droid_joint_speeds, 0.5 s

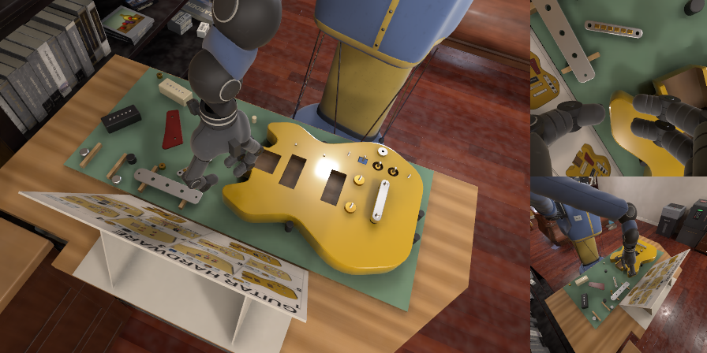R joints 123 10 -127 85 -61 35 0, 859 -3 94, 0 2 -100, -96 29 1, 29, tips 0 -26 158, 15 25 160, -15 25 160. Torso joints 548. Base. Camera 1154 244 716, -47 -24 -85, -56 82 8

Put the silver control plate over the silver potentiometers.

[-0.16, 0.16, -0.03, -0.24, -0.16, -0.07, -1.21, 0.81, 0.000, 0.000, 0.000, 0.000, 0.000, 0.000, 0.000, 0.000, 0.000, 0.002, 0.000, 0.000, 0.000]
